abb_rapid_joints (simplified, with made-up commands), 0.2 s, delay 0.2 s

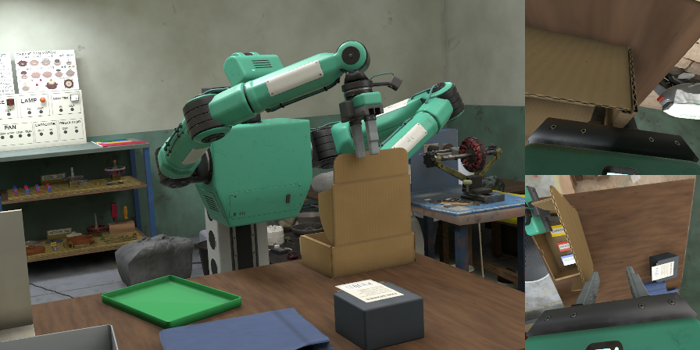R joints 112 6 -84 57 -85 101 -36, 703 4 294, 20 0 -98, 98 -3 20, 48. L joints 115 36 -125 118 68 -60 89, 588 159 20, 47 0 -88, 0 100 0, 20. Torso joints 474. Base. Camera 2002 -819 472, -91 40 -14, 41 91 -6
T_ROB_R: MoveAbsJ [111.5,6.1,-84.5,57.4,-84.8,100.8,-36.0], v10, fine, tool0;
T_ROB_R: g_MoveTo 47.9;
T_ROB_L: MoveAbsJ [114.9,36.3,-124.6,118.5,68.0,-60.0,88.7], v10, fine, tool0;
T_ROB_L: g_MoveTo 19.8;
Set_torso [473.6];
Set_base [0.0,0.0,0.0];

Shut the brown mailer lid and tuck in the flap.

T_ROB_R: MoveAbsJ [110.0,8.6,-84.9,64.4,-77.5,103.8,-30.4], v200, fine, tool0;
T_ROB_L: MoveAbsJ [113.6,36.2,-125.5,118.7,63.9,-59.6,91.2], v40, fine, tool0;
T_ROB_L: g_MoveTo 19.3;
Set_torso [472.5];
Set_base [0.0,0.1,0.0];
